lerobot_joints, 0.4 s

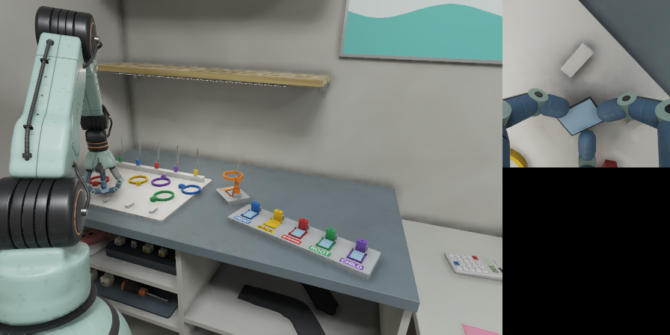R joints -35 28 102 -8 43 -61, 391 284 20, 0 0 -100, -20 98 0, 31, tips 0 -27 133, 17 10 131, -20 13 132. Torso joints 236. Base. Camera -365 -470 487, 89 28 -35, 31 -95 4
{"j1.pos": -34.7, "j2.pos": 27.8, "j3.pos": 101.7, "j4.pos": -8.1, "j5.pos": 43.0, "j6.pos": -61.4, "grip.pos": 22, "thumb_x.pos": 0.0, "thumb_y.pos": -26.6, "thumb_z.pos": 132.6, "index_x.pos": 17.3, "index_y.pos": 10.0, "index_z.pos": 131.4, "middle_x.pos": -19.9, "middle_y.pos": 12.6, "middle_z.pos": 132.4, "t1.pos": 235.6, "forward.pos": 0.0, "left.pos": 0.0, "turn_left.pos": 0.0}

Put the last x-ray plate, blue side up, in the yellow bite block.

{"j1.pos": -28.6, "j2.pos": 20.9, "j3.pos": 106.8, "j4.pos": -6.7, "j5.pos": 44.8, "j6.pos": -68.7, "grip.pos": 11, "thumb_x.pos": 0.0, "thumb_y.pos": -23.5, "thumb_z.pos": 131.2, "index_x.pos": 15.4, "index_y.pos": 8.2, "index_z.pos": 130.1, "middle_x.pos": -15.5, "middle_y.pos": 8.6, "middle_z.pos": 129.9, "t1.pos": 235.6, "forward.pos": 0.0, "left.pos": 0.0, "turn_left.pos": 0.0}
